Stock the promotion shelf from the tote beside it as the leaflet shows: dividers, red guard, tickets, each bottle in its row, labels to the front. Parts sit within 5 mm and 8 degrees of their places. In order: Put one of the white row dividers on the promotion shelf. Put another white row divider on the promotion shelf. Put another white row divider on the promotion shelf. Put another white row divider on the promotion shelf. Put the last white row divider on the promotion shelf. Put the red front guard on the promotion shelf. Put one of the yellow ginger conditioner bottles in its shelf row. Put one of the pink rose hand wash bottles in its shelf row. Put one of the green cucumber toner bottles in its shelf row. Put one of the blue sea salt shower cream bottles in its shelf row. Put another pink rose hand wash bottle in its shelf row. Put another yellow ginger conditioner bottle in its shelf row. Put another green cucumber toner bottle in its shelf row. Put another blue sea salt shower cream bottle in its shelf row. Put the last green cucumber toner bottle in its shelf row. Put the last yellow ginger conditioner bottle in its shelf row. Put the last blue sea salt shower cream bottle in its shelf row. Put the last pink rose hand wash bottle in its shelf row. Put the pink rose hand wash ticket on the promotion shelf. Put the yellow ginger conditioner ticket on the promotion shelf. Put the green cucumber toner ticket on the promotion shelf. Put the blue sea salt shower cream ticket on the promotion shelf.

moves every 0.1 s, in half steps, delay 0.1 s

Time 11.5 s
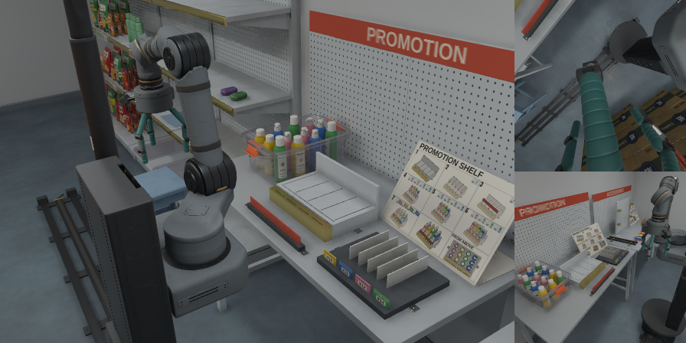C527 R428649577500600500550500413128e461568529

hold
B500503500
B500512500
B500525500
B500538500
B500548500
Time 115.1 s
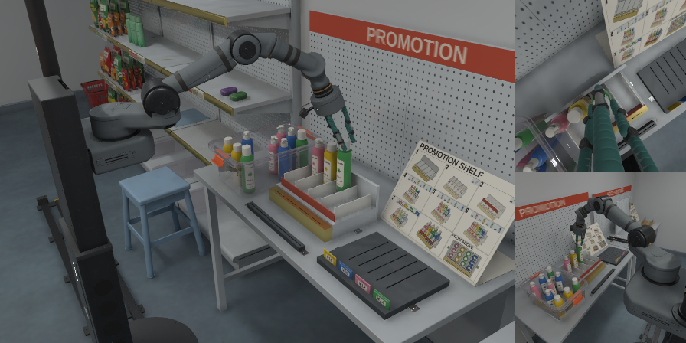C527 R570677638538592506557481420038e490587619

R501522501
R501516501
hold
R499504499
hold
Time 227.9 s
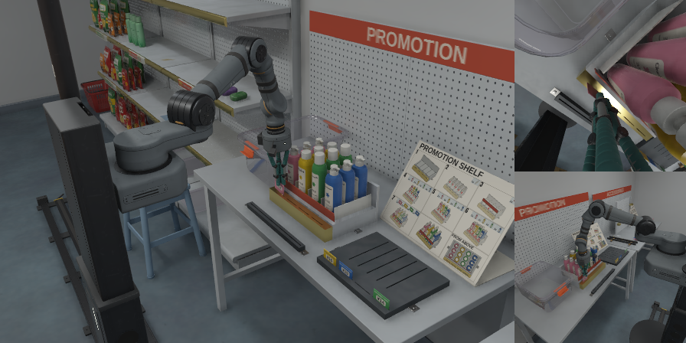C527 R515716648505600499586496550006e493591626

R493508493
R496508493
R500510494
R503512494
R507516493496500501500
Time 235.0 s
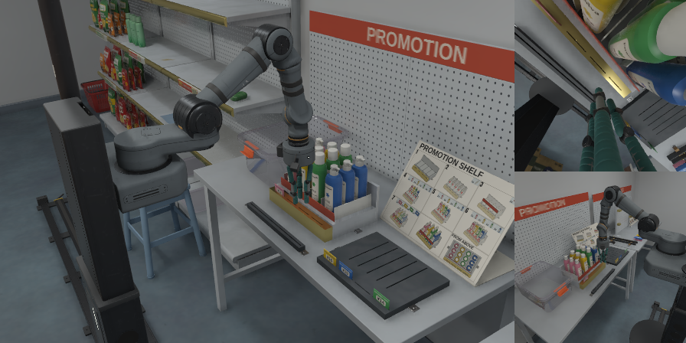C527 R531705595501600503587498550026e512576584

R541490401510498510500
R543490399511500508500
R543490399510500507500
R541490401510498507500
R540506408509498506500
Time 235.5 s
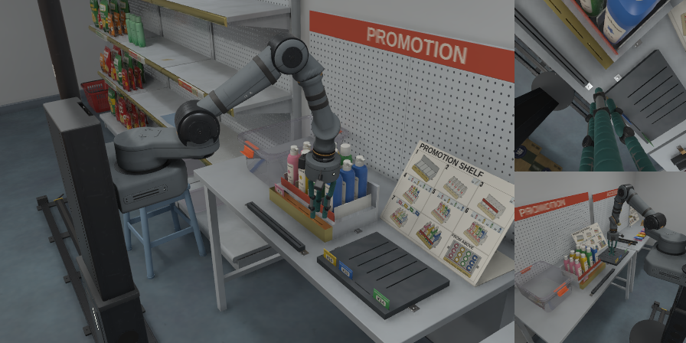C527 R542702568493599513586500550026e519578555

R534532419507500504500
R523556445504500504500
R511574474503500503500
R503570494
R500552500
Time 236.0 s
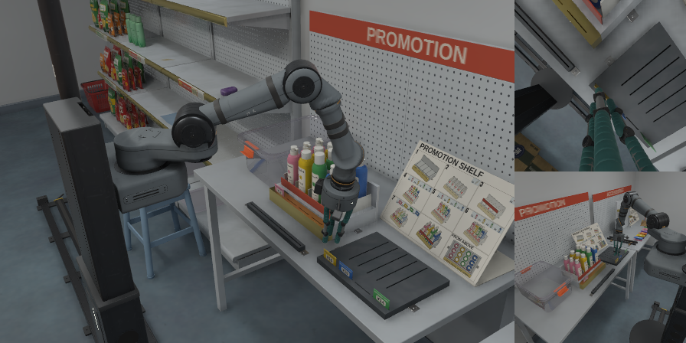C527 R547717555488598518586501551026e527593543

R500530500
R500512500
R501502501
hold
hold
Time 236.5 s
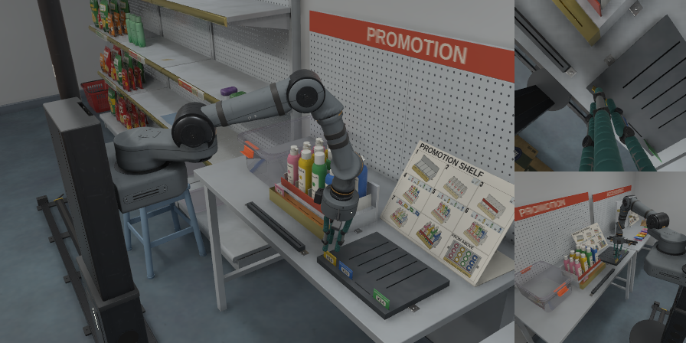C527 R547721556489598517586500550026e528596543

R499510501
R496524504
R496532504
R500532503
R500524500
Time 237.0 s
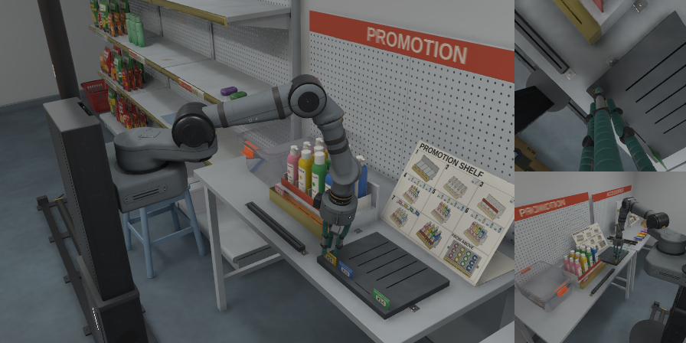C527 R547727556489598517586501550026e529602544

hold
hold
R500500500500500500474
hold
hold
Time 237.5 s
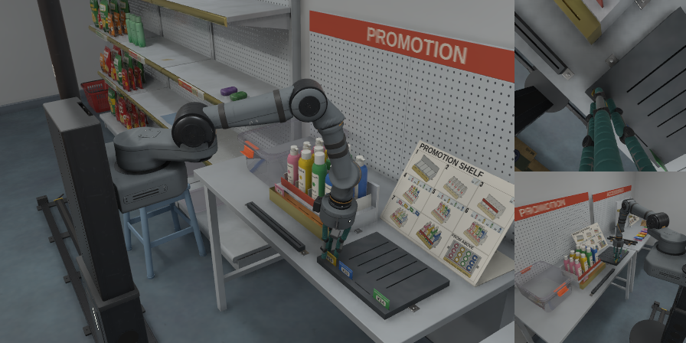C527 R547728556489598517586500551021e530603544

hold
hold
hold
hold
hold
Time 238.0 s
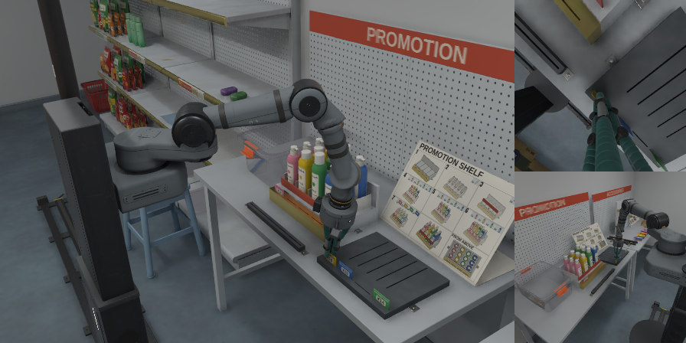C527 R547728556489598517586501550006e530603544

hold
hold
R500478500
R500454503
R496432510
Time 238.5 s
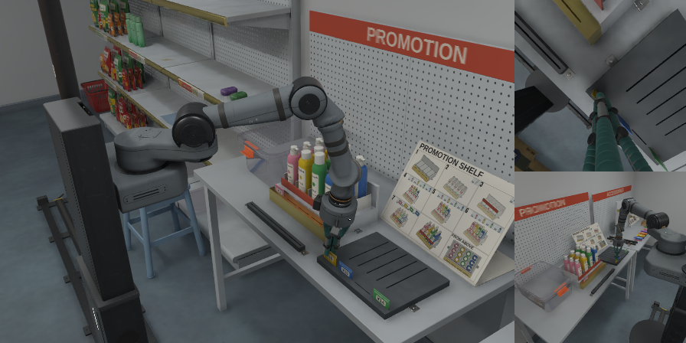C527 R547724556490598517586500550006e528598544

R489424526501500501500
R477440558503500503500
R461468588504500504500
R456488605
R456494605504500501500
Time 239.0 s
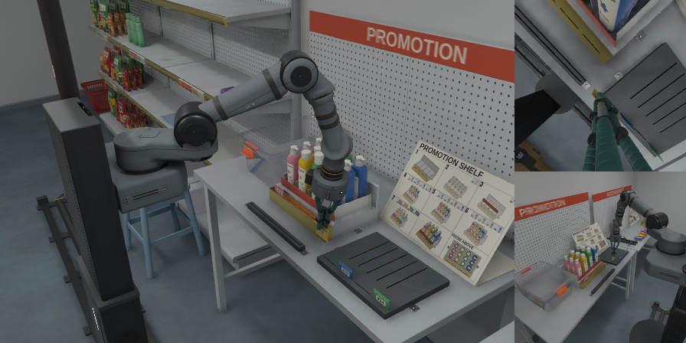C527 R540711574489598519586500550006e523586556

R455494604506500503500
R456492602506500503500
R457492604506500503500
R456494605507500501500
R455494604507500501500
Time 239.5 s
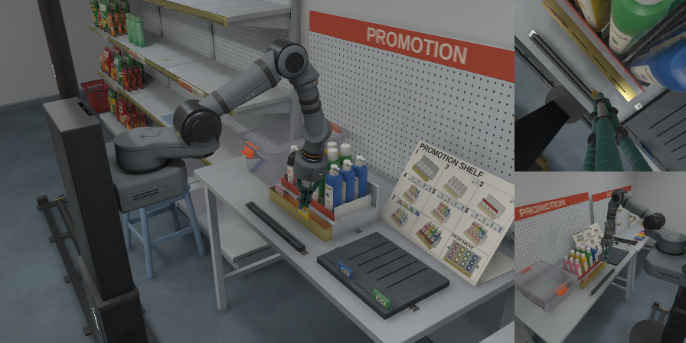C527 R528709602488596523587499550006e517583576

R456492602506500503500
R459492602506500503500
R464496602506500503500
R488512584
R515526562
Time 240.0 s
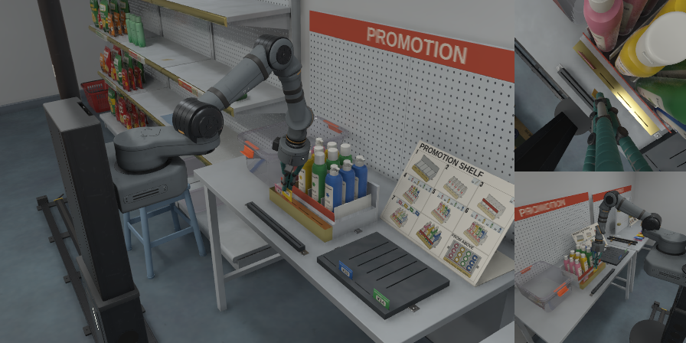C527 R519709629486595527587499550006e510585594

R527532535503500500500
R524528518
R516516507
hold
hold
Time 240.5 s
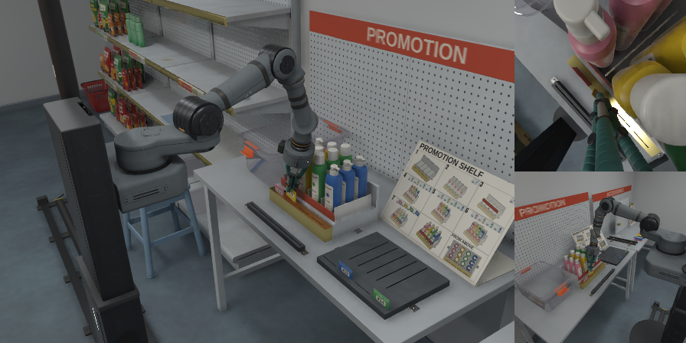C527 R523715634485595528587499550006e513592598

hold
R500502500
R500506500
R499508501503500500500
R499510501
R500508500
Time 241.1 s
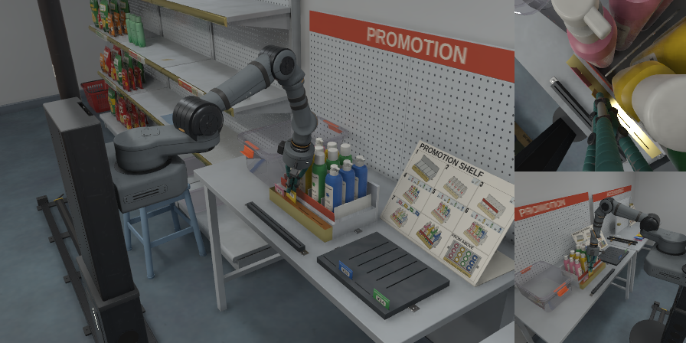C527 R523716634486595529587498550006e513594598

R501504499
R499504499
R496506496
R494506494
R493506493
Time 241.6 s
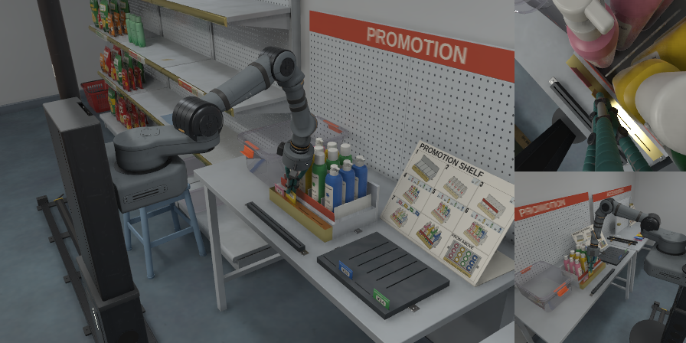C527 R523717634486595529586497550006e513594597

R493506493
R497508494
R503506497
R506506497499500501500
R506506497497500500500
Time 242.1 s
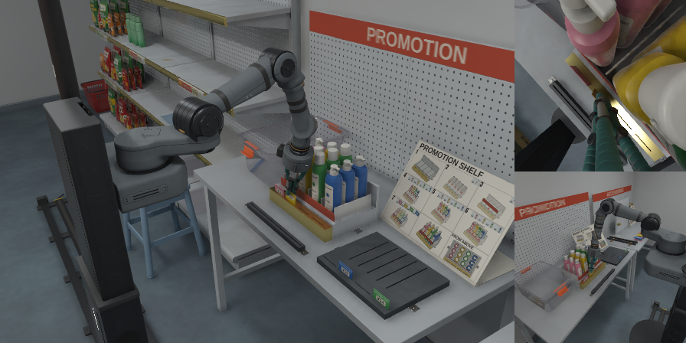C527 R523718633486595529586498550006e514595597

R504508499494500497500
R500510503491500494500
R500510503490500493500
R500510503490500493500
R499508504491500494500
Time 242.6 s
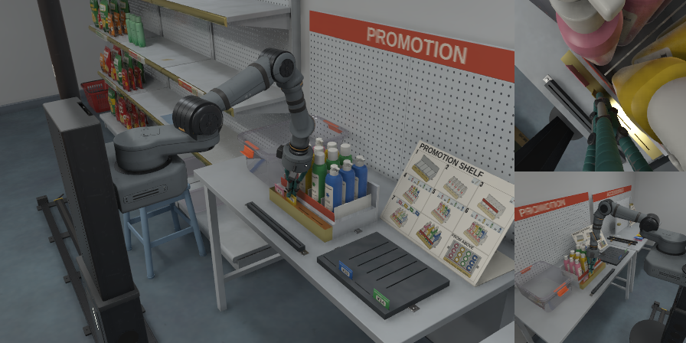C527 R523720633489597523586498550006e512595603

R500508503493500496500
R500508503
hold
hold
R503502500
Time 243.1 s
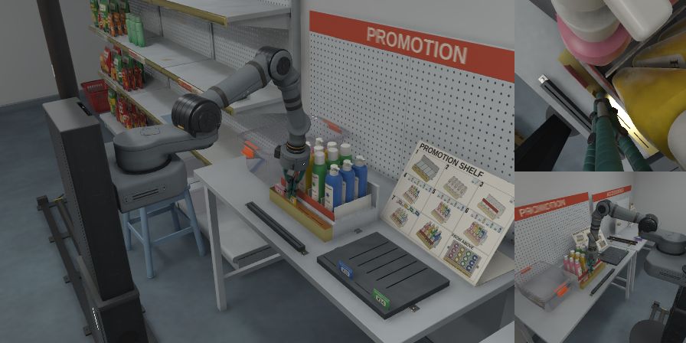C527 R523721634491598518586498550006e511595605

hold
hold
hold
R500500500
hold
hold
